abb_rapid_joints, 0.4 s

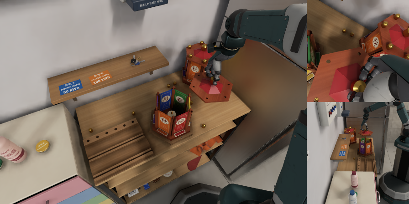R joints 77 21 96 58 -6, 180 -462 222, -18 49 -85, 27 -81 -52, 15, tips 18 45 123, 24 74 98, 4 75 104. Torso joints 576. Base. Camera 317 54 730, 13 -58 -80, -98 -20 -1
MoveAbsJ [76.9,20.8,95.6,58.1,-5.9], vmax, fine, tool0;
g_MoveTo 15.0;
Set_thumb [17.6,44.6,122.6];
Set_index [23.9,74.0,97.8];
Set_middle [4.4,75.1,103.8];
Set_torso [576.2];
Set_base [0.0,0.0,0.0];

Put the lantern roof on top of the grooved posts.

MoveAbsJ [65.5,14.9,98.3,61.2,-5.5], vmax, fine, tool0;
g_MoveTo 0.5;
Set_thumb [19.1,60.7,115.3];
Set_index [23.2,71.0,97.6];
Set_middle [4.6,72.8,103.3];
Set_base [0.1,0.0,0.0];
